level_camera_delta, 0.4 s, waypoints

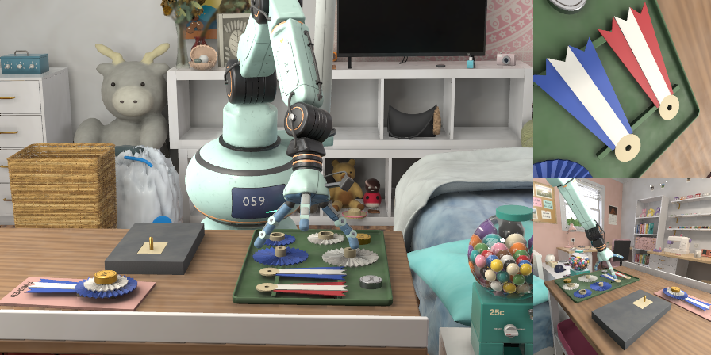R 67 530 1636, -5 87 -49, -89 -25 -37, 142, tips 0 -108 127, 96 55 129, -95 55 129. Camera 599, 0 23 97, 100 2 0

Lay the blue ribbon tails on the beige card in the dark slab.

R505504491499500500500t500499499i500500500m500500500
